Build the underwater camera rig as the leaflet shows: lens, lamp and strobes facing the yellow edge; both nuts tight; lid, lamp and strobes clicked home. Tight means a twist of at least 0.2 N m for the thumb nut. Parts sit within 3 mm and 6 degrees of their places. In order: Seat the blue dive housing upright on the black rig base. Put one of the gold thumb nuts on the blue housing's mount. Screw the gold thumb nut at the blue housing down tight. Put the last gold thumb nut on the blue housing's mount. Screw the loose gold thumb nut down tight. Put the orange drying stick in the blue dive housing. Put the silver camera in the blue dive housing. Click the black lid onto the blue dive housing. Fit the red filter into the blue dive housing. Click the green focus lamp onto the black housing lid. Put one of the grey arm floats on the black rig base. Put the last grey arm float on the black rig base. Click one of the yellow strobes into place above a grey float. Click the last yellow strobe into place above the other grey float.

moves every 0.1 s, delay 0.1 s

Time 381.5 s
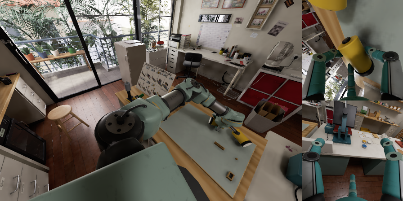C541 R612598130583529547541525412142t500418647i571541647m429541647e588520124 L620650362529581551459559430052t500541647i523480644m477480643e542570347 E566541

L498477501i489518494m511517494
L492464504499498499500
L482457508498496499500i489519494m510518494
L466461516497493500500
L452470524496490500500i490520494m509519494
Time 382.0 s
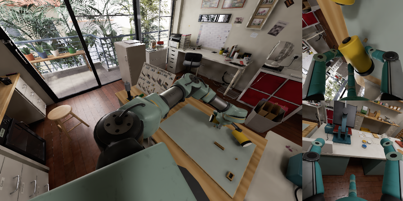C541 R611598130583529547541526412142t500418647i571541647m429541647e588520124 L618641363529581551461558429052t500542647i523480644m477481644e539563350 E566541

L442478529495488501500
L438482531495487501500
L438482531495487501500t500471491i492520493m509518494
L438482531496487500500e450492524
L438482531496487500500
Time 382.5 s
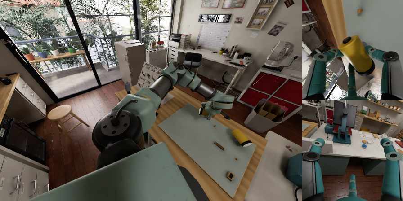C541 R612598130583529547541525412142t500418647i571541647m429541647e588520124 L597632373521584549472554420052t500542647i523481645m476482644e522555362 E566541

L438482530497487500500i493520494m507518495
L438482530497487501500
L438483530497487501500
L438483531497486501500i494520494m506519494
L438483531497486501500
